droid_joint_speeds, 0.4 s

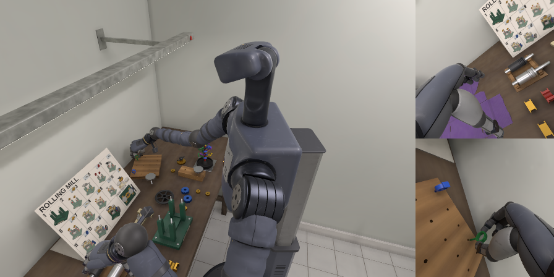R joints 31 30 17 40 51 -42 -78, 619 -573 63, 23 -29 -93, 93 34 13, 8, tips 15 30 124, 16 63 125, 6 44 70, -10 40 62, -21 39 56. L joints 15 42 -10 131 43 -91 19, 455 239 289, 0 0 -100, -95 30 0, 96, tips 15 12 123, 21 -106 124, 4 -106 125, -13 -107 122, -28 -104 102. Torso joints 844. Base. Camera 190 622 981, -1 -84 -55, -100 0 1

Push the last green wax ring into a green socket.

[-0.73, -0.01, 0.38, 1.08, 0.44, -0.27, -0.17, 1.00, 0.000, 0.000, 0.000, 0.000, 0.000, 0.000, 0.000, 0.000, -0.004, 0.000, 0.002, -0.003, -0.001, 0.002, -0.003, 0.00, 0.00, 0.00, 0.00, 0.00, 0.00, 0.00, 0.00, 0.000, 0.000, 0.000, 0.000, 0.000, 0.000, 0.000, 0.000, 0.000, 0.000, 0.000, 0.000, 0.000, 0.000, 0.000, 0.000, 0.000, 0.000, 0.000]
